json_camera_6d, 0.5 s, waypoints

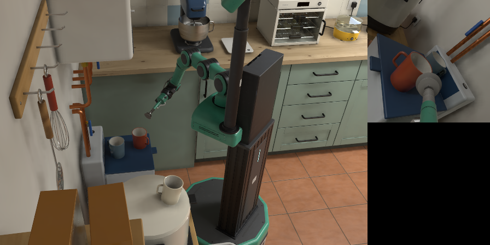R -203 -35 2168, -53 69 -50, -62 -71 -33, 40. Camera 1419, 3 -79 -61
{"arm": {"position": [-0.203, -0.035, 2.168], "rotation": [0.583, -0.139, -0.801, -0.620, -0.713, -0.327], "gripper": 0.040}}

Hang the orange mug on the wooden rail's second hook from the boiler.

{"arm": {"position": [-0.204, 0.002, 2.196], "rotation": [0.582, -0.139, -0.801, -0.620, -0.713, -0.327], "gripper": 0.040}}
